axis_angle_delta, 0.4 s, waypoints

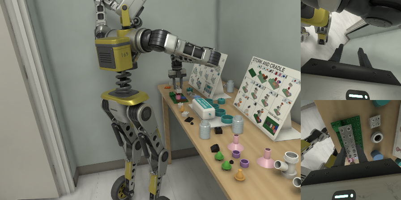R 337 -117 84, 0 0 -100, 76 -66 0, 33. L 157 203 352, -49 38 -78, 9 92 39, 46. Base. Camera -826 -945 552, 68 64 -36, 66 -75 -9

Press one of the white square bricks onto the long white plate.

right position: 0.2 -0.1 1.3; rotation: -0.96 0.26 -0.03 0.2; gripper: 5.2
left position: 0.0 0.0 0.0
base: 0.0 0.0 0.0
